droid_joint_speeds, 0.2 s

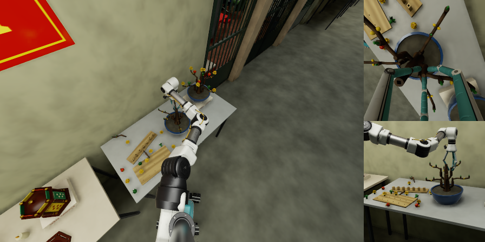R joints -44 60 64 81 67 -106 63, 124 -824 261, -5 7 -100, -16 -99 -6, 19, tips 0 -16 199, 13 9 198, -14 8 200. Torso joints 523. Base. Head -83 58. Camera -21 -83 1253, 6 -52 -85, -99 -12 0

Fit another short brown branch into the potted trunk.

[0.00, 0.00, 0.00, 0.01, 0.00, 0.00, 0.01, 0.85, 0.000, -0.005, 0.005, 0.010, 0.003, 0.006, 0.000, 0.000, 0.000, 0.000, 0.000, 0.000, 0.00, 0.00, 0.00]
